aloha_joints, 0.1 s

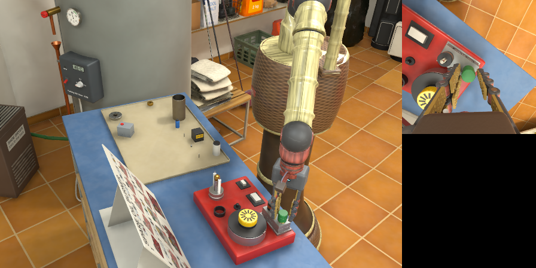R joints -69 55 23 56 1 47 -165, 289 700 117, -2 0 -100, -81 59 2, 35. Torso joints 448. Base. Camera 685 1513 997, -14 -81 -57, -99 15 2
[-1.210, 0.961, 0.397, 0.970, 0.025, 0.816, -2.886, 0.26, 0.448, 0.000, 0.000, 0.000]

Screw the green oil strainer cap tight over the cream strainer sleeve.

[-1.210, 0.961, 0.397, 0.970, 0.025, 0.816, -2.884, 0.17, 0.448, 0.000, 0.000, 0.000]
